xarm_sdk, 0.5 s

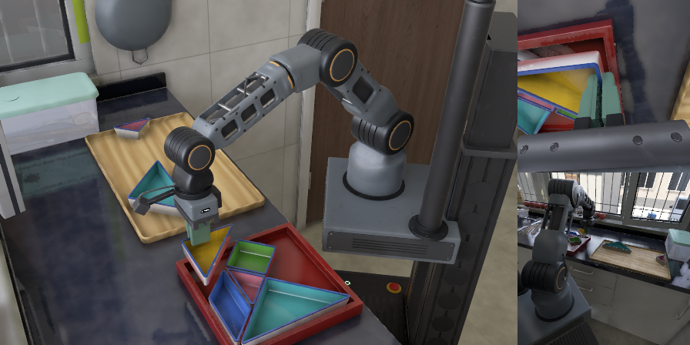R 422 403 90, -5 7 -100, 59 -80 -9, 3. Base. Camera 199 1226 827, 11 -81 -57, -99 -13 1
arm.set_servo_cartesian([421.6, 403.0, 89.7, -175.1, 0.2, 36.5])
arm.set_gripper_position(27)
base.move(0.0, 0.0, 0.0)

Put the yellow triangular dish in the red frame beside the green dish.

arm.set_servo_cartesian([418.6, 402.9, 62.9, -175.0, 0.2, 36.6])
arm.set_gripper_position(0)
base.move(0.1, 0.0, 0.0)
